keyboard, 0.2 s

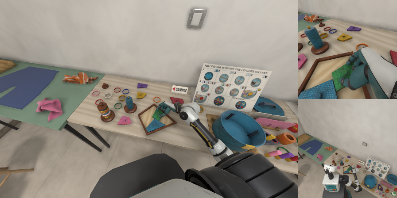R 78 584 379, -67 73 -16, -24 0 97, 24, tips 15 20 124, 15 74 125, 6 43 74, -10 40 65, -21 39 59. Base. Head -18 47. Camera 621, 1 76 65, 100 -1 0

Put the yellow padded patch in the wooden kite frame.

> a5 r19 w12 k1 j1 z4 index 1 0 0
